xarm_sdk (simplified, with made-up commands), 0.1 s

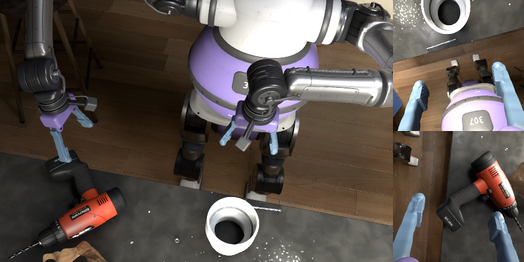R 464 -416 173, 12 26 -96, 99 -13 9, 100. L 445 -1 271, 0 0 -100, 0 -100 0, 100. Camera 987 -73 1104, -55 -5 -83, -18 98 6
right.set_servo_cartesian([464.3, -415.9, 172.6, 174.5, -15.8, 83.7])
right.set_gripper_position(850)
left.set_servo_cartesian([445.0, -0.9, 271.2, -179.9, -0.1, 0.0])
left.set_gripper_position(850)

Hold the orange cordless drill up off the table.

right.set_servo_cartesian([474.6, -415.3, 158.5, 176.1, -17.9, 70.3])
left.set_servo_cartesian([444.9, -0.7, 271.3, -180.0, 0.0, 0.0])
